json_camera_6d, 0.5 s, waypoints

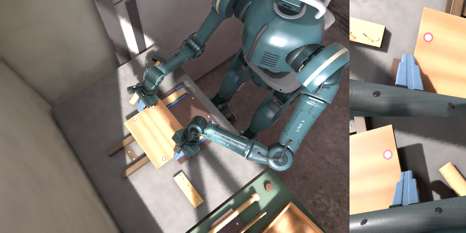R -156 -36 1244, -36 61 70, -60 -73 33, 0. L 10 167 1152, -35 63 69, -60 -72 34, 0. Base. Camera 1185, -5 -39 -92
{"right": {"position": [-0.156, -0.036, 1.244], "rotation": [-0.716, 0.298, -0.631, -0.596, -0.731, 0.331], "gripper": 0.000}, "left": {"position": [0.010, 0.167, 1.152], "rotation": [-0.715, 0.297, -0.634, -0.604, -0.719, 0.345], "gripper": 0.000}, "base": [0.000, 0.000, 0.000]}

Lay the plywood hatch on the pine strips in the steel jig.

{"right": {"position": [-0.065, -0.095, 1.270], "rotation": [-0.725, 0.290, -0.625, -0.585, -0.738, 0.336], "gripper": 0.000}, "left": {"position": [0.096, 0.106, 1.181], "rotation": [-0.722, 0.293, -0.627, -0.589, -0.736, 0.335], "gripper": 0.000}, "base": [0.000, 0.000, 0.000]}
